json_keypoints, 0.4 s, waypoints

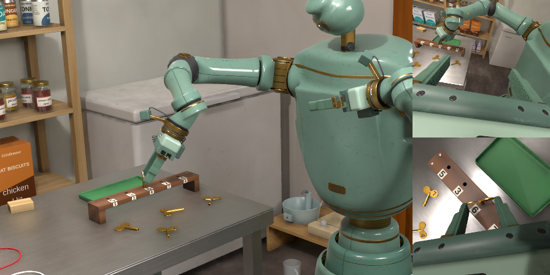R 645 -226 77, 48 -29 -83, -53 -85 -2, 48. L 410 177 284, -1 -97 -25, -100 1 -1, 110. Camera 1624 1138 637, -63 -73 -27, -75 66 -4
{"right": {"points": [587.5, -191.8, 176.3, 663.5, -197.2, 77.5, 626.9, -255.0, 76.2]}, "left": {"points": [410.7, 293.2, 315.0, 344.6, 177.9, 284.0, 474.6, 176.4, 284.9]}}

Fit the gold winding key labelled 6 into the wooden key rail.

{"right": {"points": [598.6, -200.3, 176.2, 660.2, -203.2, 69.7, 631.1, -249.8, 68.3]}, "left": {"points": [410.6, 293.1, 315.0, 344.5, 177.9, 283.9, 474.5, 176.4, 285.0]}}
